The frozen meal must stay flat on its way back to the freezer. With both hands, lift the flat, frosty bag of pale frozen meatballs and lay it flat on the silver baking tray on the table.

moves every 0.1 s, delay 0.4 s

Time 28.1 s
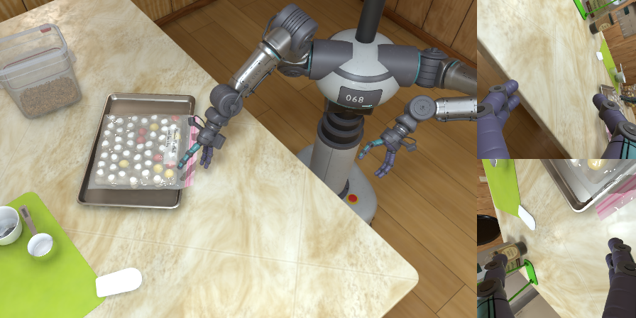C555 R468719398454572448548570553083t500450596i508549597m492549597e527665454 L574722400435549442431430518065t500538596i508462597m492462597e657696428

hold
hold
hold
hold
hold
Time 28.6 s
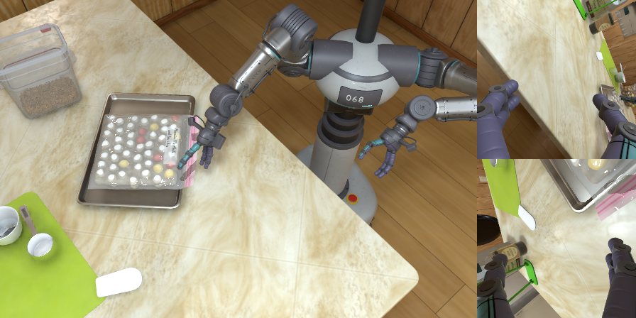C555 R468719398454572448548570553083t500450596i508549597m492549597e527665454 L574722400435549442431430518065t500538596i508462597m492462597e657696428

done
